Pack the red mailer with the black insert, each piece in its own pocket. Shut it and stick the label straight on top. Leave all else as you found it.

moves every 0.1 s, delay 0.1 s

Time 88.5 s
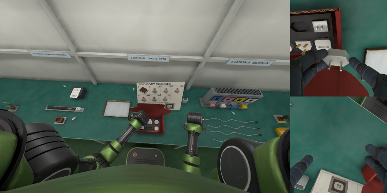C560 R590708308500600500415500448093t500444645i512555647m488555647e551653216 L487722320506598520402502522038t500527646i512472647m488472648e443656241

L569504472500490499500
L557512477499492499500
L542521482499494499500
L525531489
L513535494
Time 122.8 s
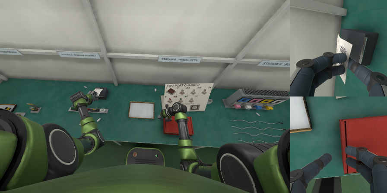C560 R545720321504600499600496493024t500479646i512520646m488520647e561657234 L392710379505555584497584445000t500516646i512504636m488505636e437653269

B499443500
B499438500
B499437499
B500438499
B500442500
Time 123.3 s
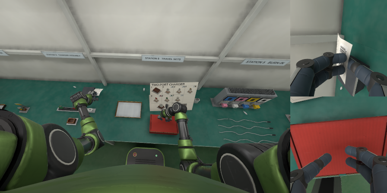C560 R542720321503600499600497493024t500479646i512520646m488520647e554657234 L389709379505555584496584446000t500516646i512504636m488505636e429653270

B500449500
B500458500
B500469500
B500482500
hold
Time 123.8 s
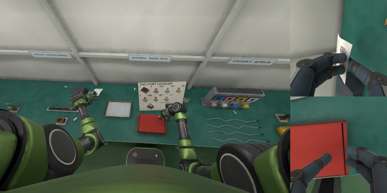C560 R542720321502600499600498493024t500479646i512520646m488520647e555657234 L389709379505555584496584446000t500516646i512504636m488505636e430653270

hold
hold
hold
hold
hold
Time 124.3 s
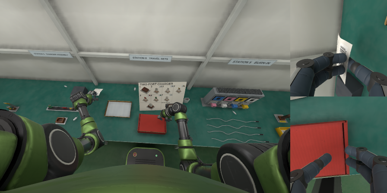C560 R544720321503600499600497493024t500479646i512520646m488520647e560657234 L391710379505555584496584445000t500516646i512504636m488505636e435653269

hold
hold
hold
hold
hold
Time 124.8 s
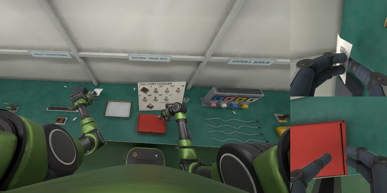C560 R543720321503600499600497493024t500479646i512520646m488520647e558657234 L390710379505555584496584446000t500516646i512504636m488505636e433653269

hold
hold
L511496494
L523494488
L542494478
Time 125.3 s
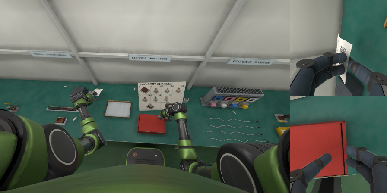C560 R543720321503600499600497493024t500479646i512520646m488520647e558657234 L391709378505555584496584445000t500516646i512504636m488505636e434653269

L557494470
L570496464
L576497461
L578497460
L578498459
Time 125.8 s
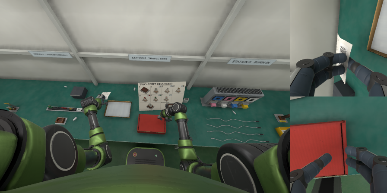C560 R543720321503600499600497493024t500479646i512520646m488520647e558657234 L414708366505555583496584445000t500516646i512504636m488505636e445657253

L578498459
L578499459
L578499459
L578499458
L578499458501502499500
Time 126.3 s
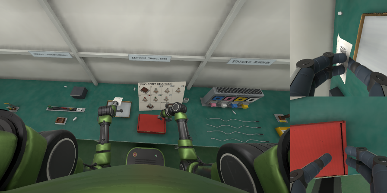C560 R543720321503600499600497493024t500479646i512520646m488520647e558657234 L445707351504555583496584445000t500516646i512504636m488505636e450655230

L578500458
L578501459
L577502460
L574504461
L571505462
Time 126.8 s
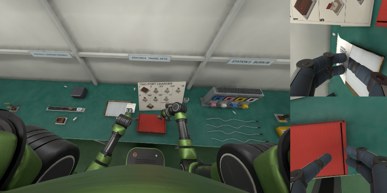C560 R543720322503600499600497493024t500479646i512520646m488520647e558657235 L475708335505554584496584446000t500516646i512504636m488505636e437652221

L569507464
L569508464
L569510465
L567511465
L559515469
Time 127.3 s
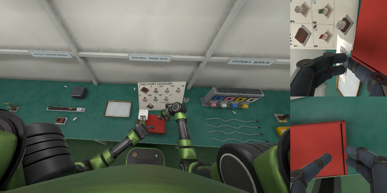C560 R543720322503600499600497493024t500479646i512520646m488520647e558657235 L499710322506554584496584446000t500516646i512504636m488505636e429654233

R498500500 L548519473
R490500503 L532525481
R478500507 L517528488
R464501513 L506528491
R454502516 L501525492
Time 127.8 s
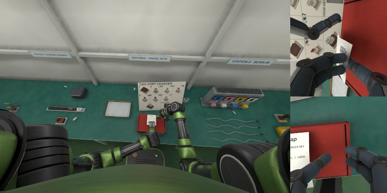C560 R539721323503600499600497493024t500479646i512520646m488520647e558657236 L517719313506554584496584446000t500516646i512504636m488505636e436656242

R452504515 L500521492
R455507510 L499518492
R462510505 L500512493
R469511501 L499506495
R479509500
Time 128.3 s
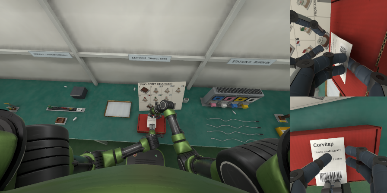C560 R522723328503600499600496493024t500479646i512520646m488520647e557657243 L517727310506554584496584446000t500516646i512504636m488505636e438656243

R489505499
hold
hold
hold
hold
R499506500
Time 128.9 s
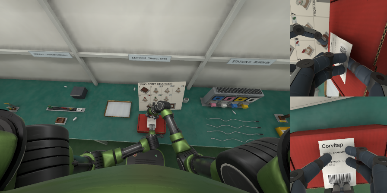C560 R518725328503600499600497493024t500479646i512520646m488520647e557657245 L517727310506554584496584446000t500516646i512504636m488505636e438656243

R498512501
R498515501
R499513501
R500512500
R500510499
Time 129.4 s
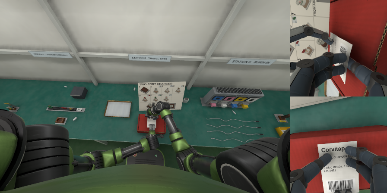C560 R518729329503600499600497493024t500479646i512520646m488520647e556657246 L517727310506554584496584446000t500516646i512504636m488505636e438656243

R500508499
hold
hold
hold
hold
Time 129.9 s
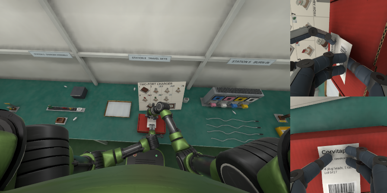C560 R518731329502600500600498493023t500480645i512520646m488520647e556657247 L517727310506554584496584446000t500516646i512504636m488505636e438656243

Lt500496500i500495503m500495503
Rt500498501
hold
Rt500497501 Li500495503m500495503
Lt500498499i500495502m500495502
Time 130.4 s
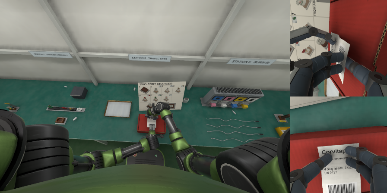C560 R518731329502600500600498493023t500480645i512520646m488520647e556657247 L517727310506554584496584446000t500514646i512500639m488500639e438656243

Li500495502m500495502
Li500495502m500495502
Li500495502m500495502
Rm500501499 Li500495502m500495502
Rt500496501 Li500495502m500495502
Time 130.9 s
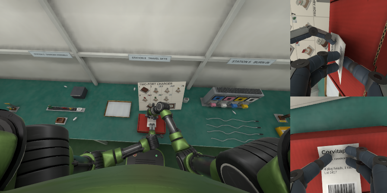C560 R518731329502600500600498493023t500480645i512520646m488520647e556657247 L517727310506554584496584446002t500512645i512493642m488493642e438656243

Rt500496502m500501500 Li500495502m500495502
Li500495502m500495502
Rm500500501 Li500495502m500495502
Li500496501m500496501
R501502498 Li500496501m500496501
R501494498 Li500496500m500496500
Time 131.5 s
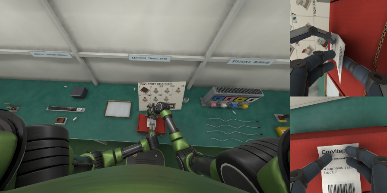C560 R518731329502600500600498493023t500480645i512520646m488521647e556657247 L517727310506554584496584446009t500512645i512485645m488486645e438656243

R500486495t500496502 Li500496500m500496500
R499484486t500497501 Li500496500m500496500
R498487476t500501499
R498497473t500503498
R499505477
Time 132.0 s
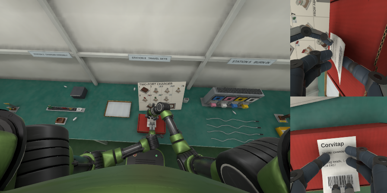C560 R518727326503600500600497493027t500476647i512520646m488520647e557657242 L517727309506554584496584446015t500512645i512480645m488480645e438656242

R499509486 L500500500
R500509494 L501500502
R500508498 L501500504
R500507499 L500500504
R500506499 L500500503
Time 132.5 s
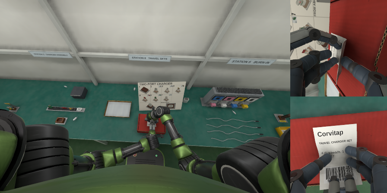C560 R517730320503600500600497493024t500479645i512520646m488520647e559657239 L517727310506554584496584446015t500512645i512479645m488480645e438656243

R500505499 L500499502
R500504499
hold
Rt500500501
hold
